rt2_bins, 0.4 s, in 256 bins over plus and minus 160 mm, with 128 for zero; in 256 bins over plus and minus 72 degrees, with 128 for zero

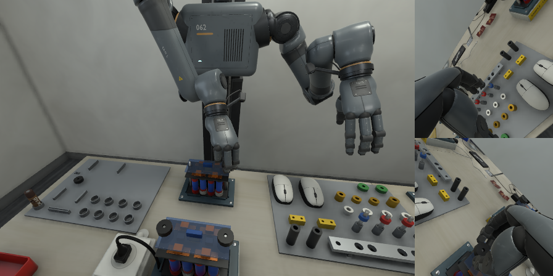R 474 43 857, -1 2 -100, 95 30 0, 20, tips 16 27 123, 25 63 124, 6 63 124, -13 42 57. L 438 346 946, -13 27 -96, -98 11 16, 96, tips 17 13 122, 29 -106 123, 6 -107 125, -18 -107 121. Base. Camera 885 39 1190, -85 -11 -52, -11 99 -2

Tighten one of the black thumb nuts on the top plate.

0 130 126 128 128 128 44 242 128 128 128 128 128 128 128 128 128 128 128 128 128 128 128 128 128 128 0 128 128 128 128 128 128 128 128 128 128 128 128 128 128 128
